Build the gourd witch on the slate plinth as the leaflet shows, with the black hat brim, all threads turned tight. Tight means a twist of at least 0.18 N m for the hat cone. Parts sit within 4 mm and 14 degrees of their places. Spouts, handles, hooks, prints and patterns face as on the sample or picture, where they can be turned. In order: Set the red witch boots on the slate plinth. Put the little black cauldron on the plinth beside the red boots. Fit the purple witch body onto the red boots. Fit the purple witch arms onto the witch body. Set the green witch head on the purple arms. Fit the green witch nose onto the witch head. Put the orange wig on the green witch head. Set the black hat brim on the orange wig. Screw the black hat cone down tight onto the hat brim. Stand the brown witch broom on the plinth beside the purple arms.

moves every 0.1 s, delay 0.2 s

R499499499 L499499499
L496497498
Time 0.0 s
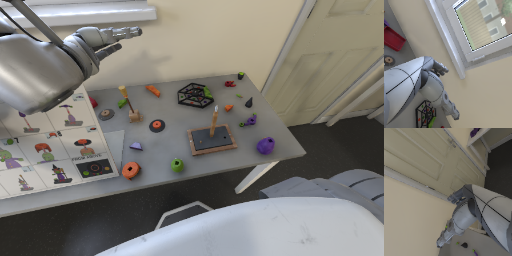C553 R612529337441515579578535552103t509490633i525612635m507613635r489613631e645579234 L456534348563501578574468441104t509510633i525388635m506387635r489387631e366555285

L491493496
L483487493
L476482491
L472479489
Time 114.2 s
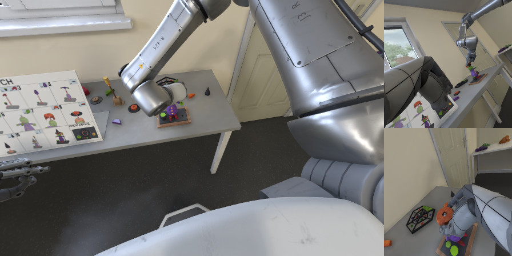C553 R476598372463564567589505546031t513516634i516578635m507548568r489547560e524505341 L388604288545562564470578445000t523452587i519448634m507453580r489456571e352523196

R501508499t498522496e494506501
R501508500t498522496e494505501
R501506500t498522496
Rt498522496
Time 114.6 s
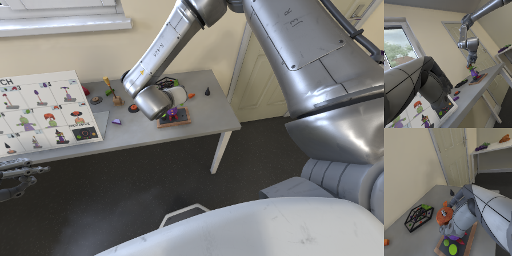C553 R476602372463564567589505546031t513516634i516578635m507548568r489547560e522507342 L388604288545562564470578445000t523452587i519448634m507453580r489456571e352524196

Rt498522496
Rt498522496i503479495
Rt498521496i503481495
Rt498519497i502484497
Rt497508501i500498502m500500502r500500501
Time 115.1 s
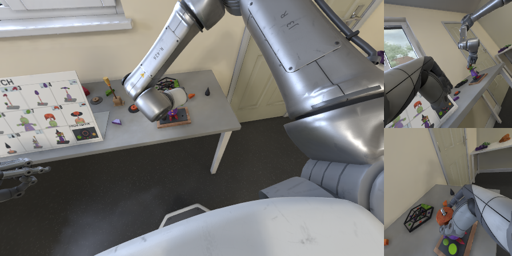C553 R475603372462564567589505545031t513516634i517578635m507548568r489547560e522508342 L388604288545562564470578445000t523452587i519448634m507453580r489456571e352524195

Rt496495502i499514502m500499506r500498504
Rt496479500i499529499m500499509r500497507
Rt496476499m499499509r500499507
Ri500516497m499500506r500499506
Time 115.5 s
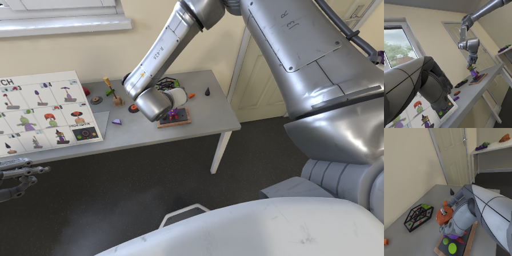C553 R476603372462564567589505545037t512513636i516587638m507547572r489545563e522508342 L388604288545562564470578445000t523452587i519448634m507453580r489456571e352524195

Rt499491498i501507498r500499504
Ri500504499
Rm500500501
hold
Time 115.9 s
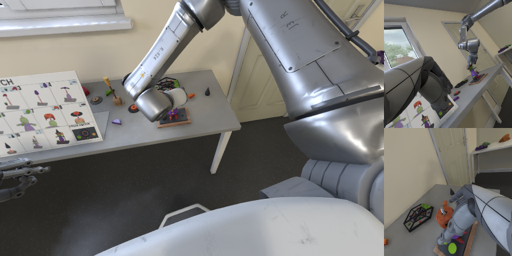C553 R475603372462564567589505546070t509491633i516610635m506547579r489544570e522508342 L388604288545562564470578445000t523452587i519448634m507453580r489456571e352524195

R502499499t500502500
R504495495t501505501i500496501
R507489489t501508501i500493501
R505479489498498500500t501509501i500491501
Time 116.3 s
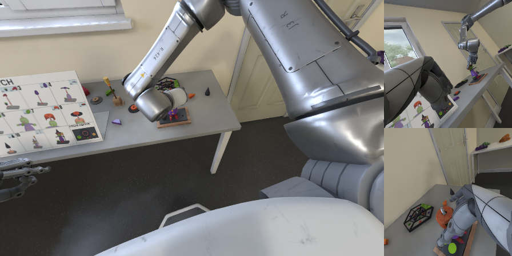C553 R476603372462565567589505546072t509491633i516612634m506547580r489543571e522507342 L388604288545562564470578445000t523452587i519448634m507453580r489456571e352524195

R499471494496496498500t502510500i500491500
R488470510494493496500t502509499i500490499
R475475527492490495500t502509497i500490496
R465483537491489494500t502509494i500490493
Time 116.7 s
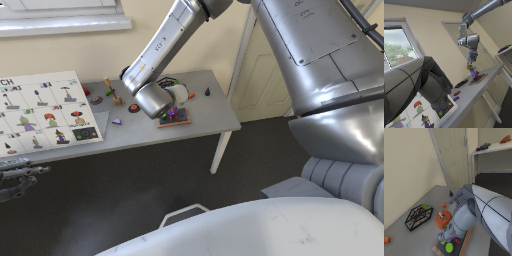C553 R476594369461567563587505549053t511503634i516599636m506547580r489543571e528499339 L388604288545562564470578445000t523452587i519448634m507453580r489456571e352524195

R460491538491488493500t502509491i500490491
R457502531491486493500t502509491i500491492
R455513524491485492500t501503495i500496495
R456524515492486492500t500502497i500496498
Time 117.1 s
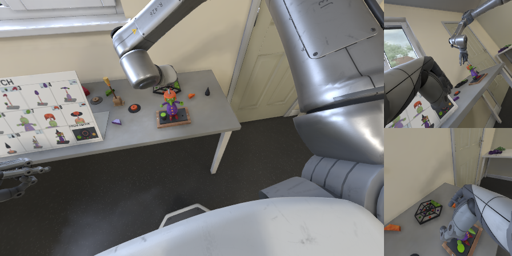C553 R461589382460578547579504561033t514516626i516585627m506547580r489543571e528501340 L388604288545562564470578445000t523452587i519448634m507453580r489456571e352524195

R457531508492487492500
R459537503493488492500i500498500
R460539500494488492500t500503500
R461541498495489493500t500501501i500499500
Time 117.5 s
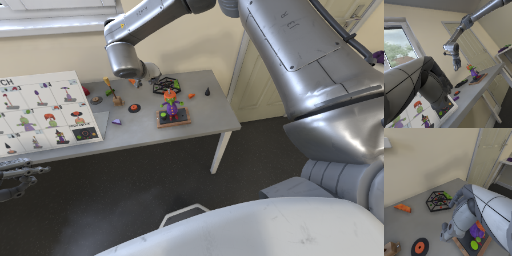C553 R443599388463588529567503574028t514519622i517580623m506547580r489543571e516514342 L388604288545562564470578445000t523452587i519448634m507453580r489456571e352524195

R464540497495490493500t500504500i501495499m500500499r500500499
R470541497496491494500t500501500i500501500m501500500r500500501
R477540498498493496500t500501500i500502500r500500501
R487535499499496498500
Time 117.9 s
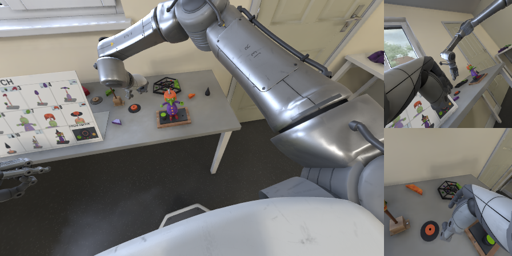C553 R428616387470594517556503583024t515521622i517577623m506547580r489543570e503531340 L388604288545562564470578445000t523452587i519448634m507453580r489456571e352524195

R494526499
R499516499m499500500
hold
hold
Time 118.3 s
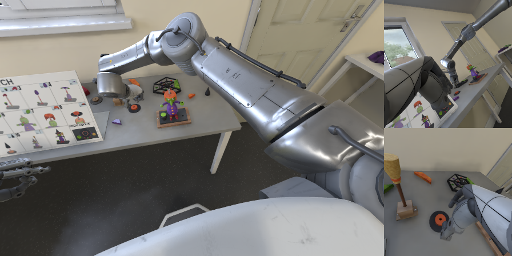C553 R422629387473595513552503586025t515522622i517580623m507547580r489543572e498541338 L388604288545562564470578445000t523452587i519448634m507453580r489456571e352524195

R501499499
hold
R500503500
R499508501
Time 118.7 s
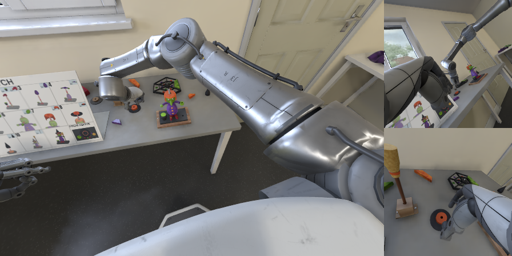C553 R422630387472595514552503586025t515522622i517580623m506547580r489543572e497541338 L388604288545562564470578445000t523452587i519448634m507453580r489456571e352524195

R497513502
R497515502501500500500
R497514501
R498511501
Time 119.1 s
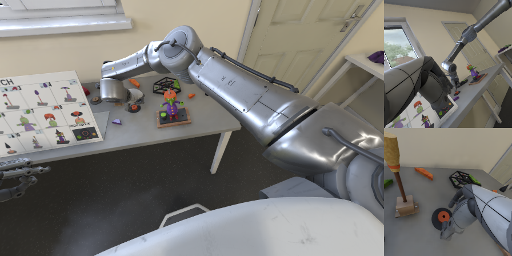C553 R421635388472595514552502586025t515522622i517580623m506547580r489543572e495546336 L388604288545562564470578445000t523452587i519448634m507453580r489456571e352524195

R499507501
hold
hold
hold
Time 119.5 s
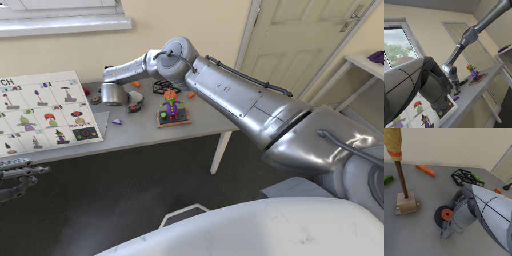C553 R420638389472595514552502586025t515522622i517579623m506547580r489543572e494549336 L388604288545562564470578445000t523452587i519448634m507453580r489456571e352524196

Rt501502500i500499501
R502500499t501505500i500496501
hold
Rt501504500i500496500
R501499498t500499500i501496500
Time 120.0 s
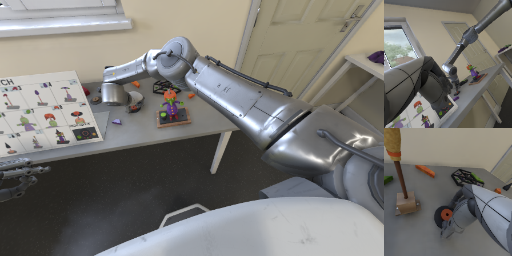C553 R420638389472595515552502586021t515524622i517577623m506547580r489543572e494549336 L388604288545562564470578445000t523452587i519448634m507453580r489456571e352524195

Ri501496501
R502498499i500496501
Ri500496500
Ri500495500
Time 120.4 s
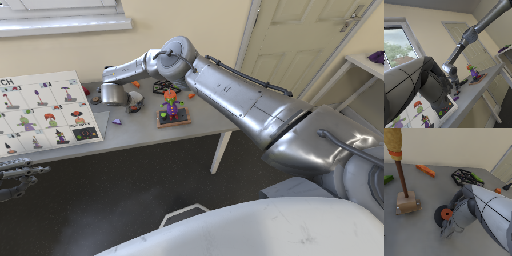C553 R420637388473595514552502586019t515524622i518572624m506547580r489543572e494548336 L388604288545562564470578445000t523452587i519448634m507453580r489456571e352524195

Ri500495500
Rt500502500i500499500
Rt500506499i500497498m500500499r500500498
Rt501509498i501495497m500500496r500500497
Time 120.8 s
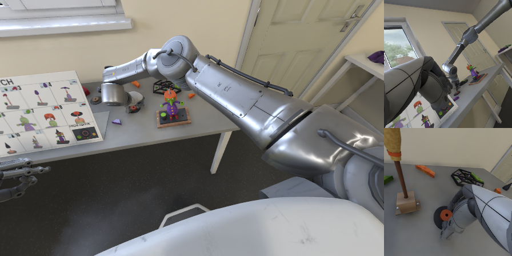C553 R420637388472595514552502586019t515523622i518569624m506547580r489543572e494548336 L388604288545562564470578445000t523452587i519448634m507453580r489456571e352524195

Rt500508498i501494497r500500497
Rt500505499i501495498m500500497r500500497
Rt500503500i500497499m500500497r500500497
Rm500500497r500500497
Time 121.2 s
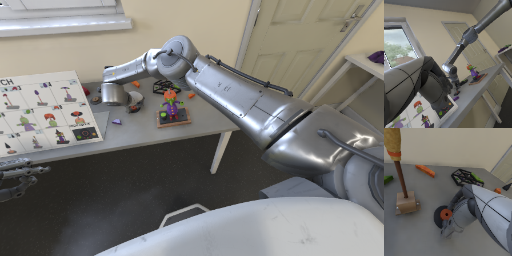C553 R420637388472595514552502586016t516525622i518569623m506547576r489543568e494548336 L388604288545562564470578445000t523452587i519448634m507453580r489456571e352524195

Rm500500497r500501498
Rm500501498r500501498
R502496499
R503488499
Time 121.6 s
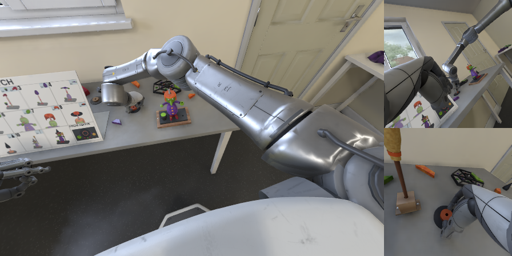C553 R420637388472595514552502586017t515524622i518569623m506547572r489544565e494548336 L388604288545562564470578445000t523452587i519448634m507453580r489456571e352524195

R505478498
R511466496
R519457495
R526452493499500500500t500505499i501496499r500501500
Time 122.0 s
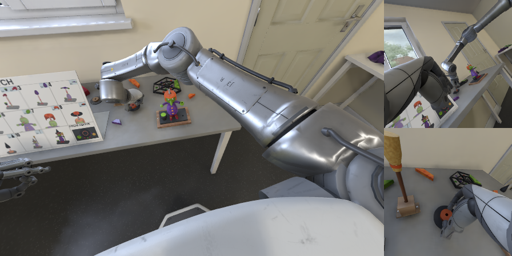C553 R422630388472595515552502586018t515524622i518569623m506548572r489544564e497541337 L388604288545562564470578445000t523452587i519448634m507453580r489456571e352524195

R530451492t500506499i501495499r500501499
R532451491t500506499m500500498r500501498
R533452491t500507499i501493498r500501498
R536454490t500508498i501493497m501501497r500501498
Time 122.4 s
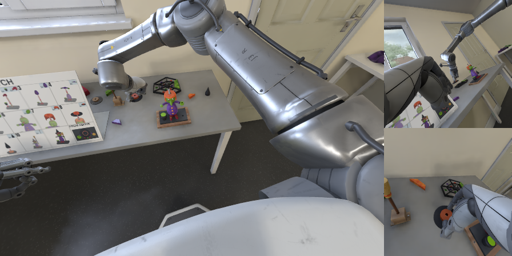C553 R433610385472595515552502586017t515525622i518569624m506548571r489545563e509522342 L388604288545562564470578445000t523452587i519448634m507453580r489456571e352524195

R539457489t500508498i501492497
R543462488498500500500t500508498r500501499
R547469487t500508498m500500499
R551480486t500508498
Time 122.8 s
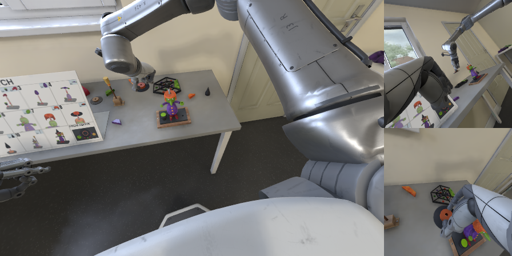C553 R446595381472595514551502586017t516525622i518569624m507549569r489546561e521510342 L388604288545562564470578445000t523452587i519448634m507453580r489456571e352524195

R553489486t500508498r500500499
R549498487t500508498e537487498
R540504489t500508498
R526509492t500508498
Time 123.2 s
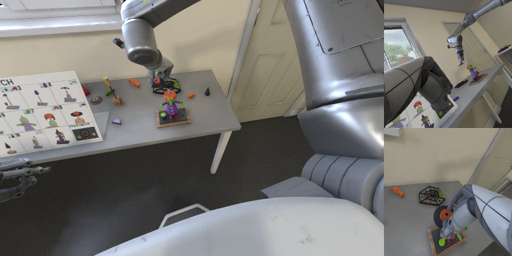C553 R467588375471595514551503586017t516525622i518569624m507549568r489547560e544498342 L388604288545562564470578445000t523452587i519448634m507453580r489456571e352524195

R515510495t500508499
R508507497t500507499i501493498
R504503499t500505499i501496498
Rt500503499i501497499m500500501r500499502
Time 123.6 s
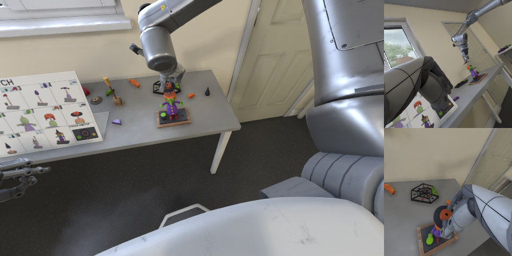C553 R475591373472595513551504586017t516525622i518569624m507549568r489547560e549498342 L388604288545562564470578445000t523452587i519448634m507453580r489456571e352524195

Rt500503499m500499503r500499503
Rt499503500r500499503
Rt500504500m500499503
R502500499
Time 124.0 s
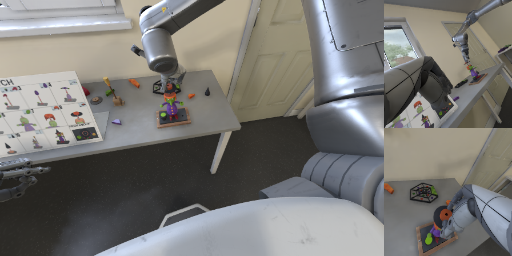C553 R475592373472595513552504586017t515525622i518569624m507548570r489546563e549498342 L388604288545562564470578445000t523452587i519448634m507453580r489456571e352524195

R502503499
R502506499
R501508499
R501508499
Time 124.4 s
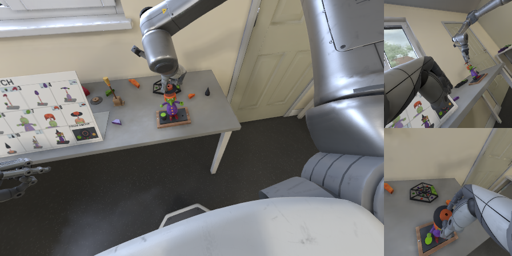C553 R475593373472595513552504586017t515525623i519569624m507547572r489546563e549499342 L388604288545562564470578445000t523452587i519448634m507453580r489456571e352524195

R501508499
R502509499
R502509499
R501507499
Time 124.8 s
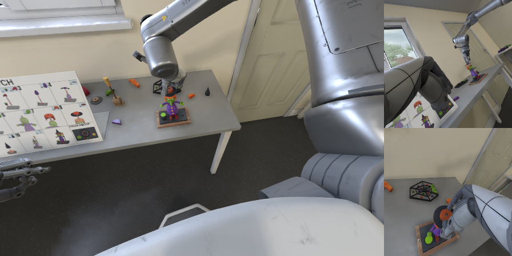C553 R475596373472595513552504586017t515525623i519569624m507547572r489546563e548500343 L388604288545562564470578445000t523452587i519448634m507453580r489456571e352524195

R501503499
Rt500504499r500499501
Rt500505499i500496499
Rt500506498i500495498m500500499r500500499
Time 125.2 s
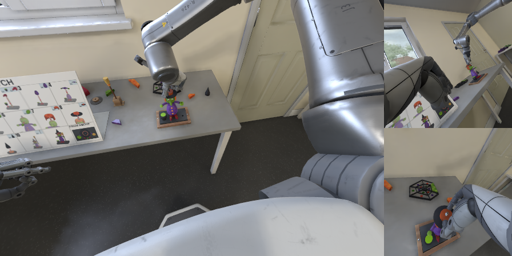C553 R475599373472595513551503586017t515525622i519569624m507547572r489545564e547502344 L388604288545562564470578445000t523452587i519448634m507453580r489456571e352524195

R501500500t500504499i500497499
Rt500501500i501499500m500501500r500501500
Rt500499500i501501500m500500501r500500501
Ri500501500
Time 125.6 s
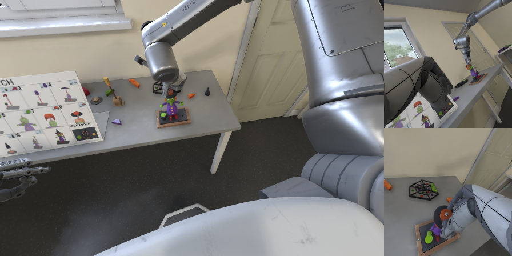C553 R475599373472595513551503586017t515525622i518569623m507548571r489545563e547502344 L388604288545562564470578445000t523452587i519448634m507453580r489456571e352524195

Rt500499500i500501500
Rt500499500i500502500
Rt499496500i499505500
Rt499493501i498511500m500500503r500499503
R502498499t499493501i498512500m500500505r500499505
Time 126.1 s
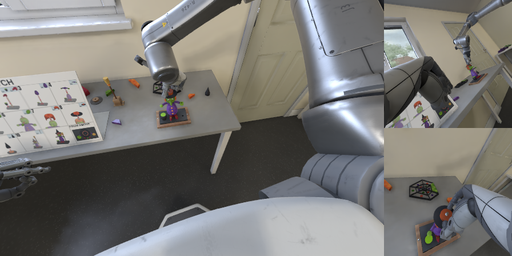C553 R475599373472595513552504586021t515522622i519572623m507547572r489545564e547502344 L388604288545562564470578445000t523452587i519448634m507453580r489456571e352524195

R503493498t499494501i498510500m500500506r500499505
R505487497t500499500m499500505r500499505
R507479497t501503499i500499500
R508476496t501507499i501494500m499500500r499500500
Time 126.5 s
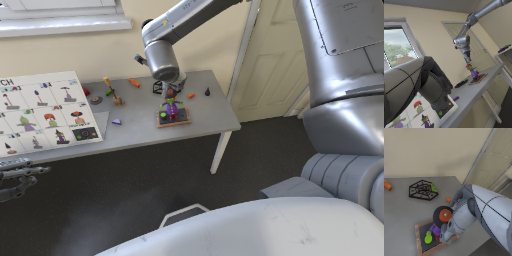C553 R476597373472595513552504586033t514516623i516584623m507547578r489544569e548501344 L388604288545562564470578445000t523452587i519448634m507453580r489456571e352524195

R507479497t500503500i500497501m500500501r500500501
R504486497t500501500i500499500r501500500
R503493499t500498500r500500501 L501499499
Rt500501500i500499500
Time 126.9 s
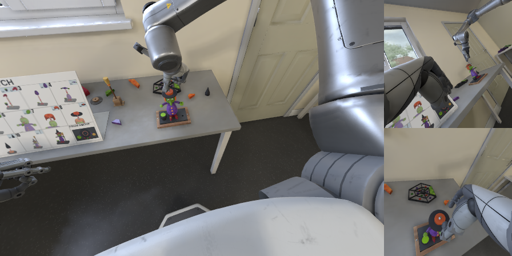C553 R478589372472595513552504586027t515520622i517580623m506547580r489543571e553496341 L388604288545562564470578445000t523452587i519448634m507453580r489456571e352524195

Ri501497500m500500499r500500499
Rt500505499i501494499m500500497r500500497
Rt500501500i500501500m501500500r501500500 B501498500
Rm500500501r500500501 B504490500
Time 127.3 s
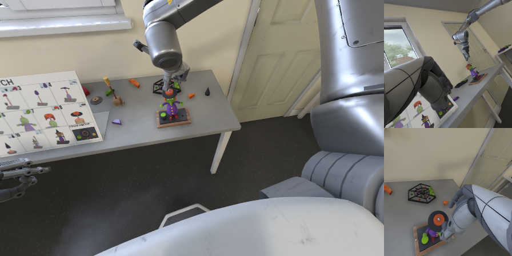C553 R478588372472595513552504586024t515522622i517577623m506547579r489543570e553496341 L388604288545562564470578445000t523452587i519448634m507453580r489456571e352524195

B510476500
B517461500
B522451500
B523448500
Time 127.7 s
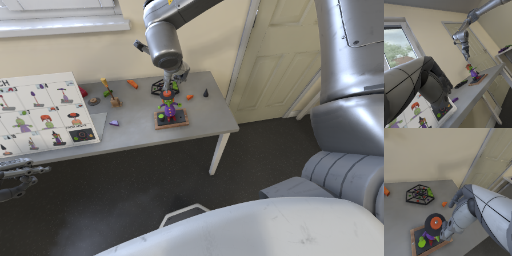C552 R479588372472595513552503586025t515522622i517580623m506547580r489543571e555496342 L389604289545562564470578445000t523452587i519448634m507453580r489456571e354525197

R500499499 B522450500
B518458500
B512471499
B506486499
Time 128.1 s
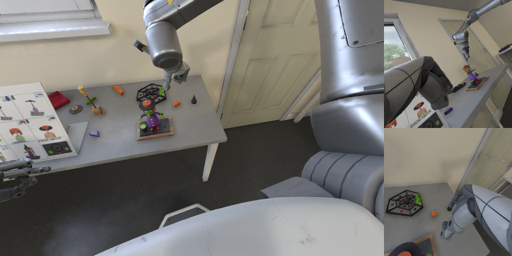C553 R478588371472595513552504586025t515522622i517580623m506547580r489543571e551496338 L388604288545563564470578445000t523452587i519448634m507453580r489456571e349524192

hold
hold
hold
hold
